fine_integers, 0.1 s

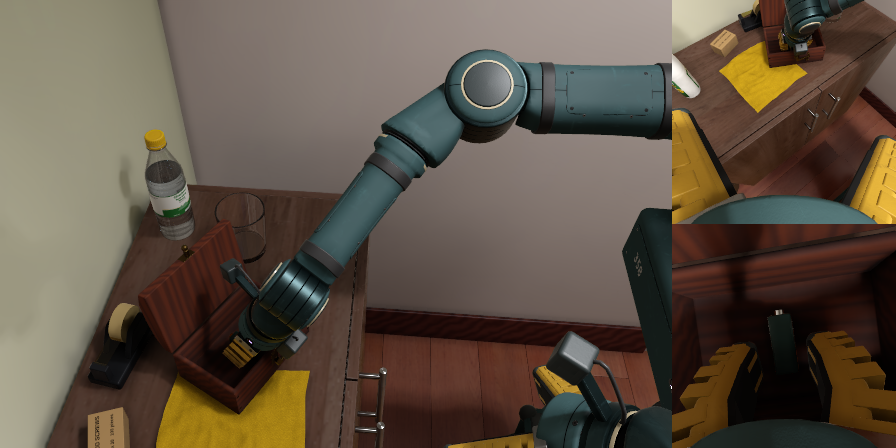R 719 -15 828, 42 -21 -88, -45 -89 0, 34. L 424 229 1120, 66 -46 -60, -66 -74 -15, 87. Camera 527 502 1628, 8 -69 -72, -99 -12 0
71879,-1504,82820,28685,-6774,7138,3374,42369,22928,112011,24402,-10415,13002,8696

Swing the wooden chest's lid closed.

71779,-1519,83420,28687,-6776,7134,3223,42359,22921,112015,24402,-10416,13003,8702
